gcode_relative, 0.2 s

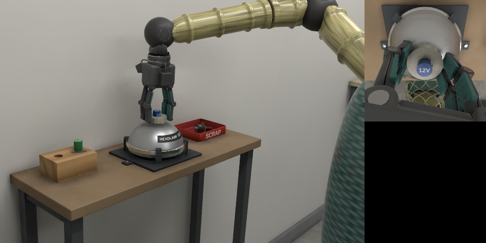R 741 21 123, 1 0 -100, -26 -97 0, 54. Camera -164 877 466, 66 -70 -28, -72 -69 5

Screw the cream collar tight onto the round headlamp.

G91 G1 X0.0 Y-0.3 Z-0.3 A0.2 B-0.3 C-21.7 S48.6
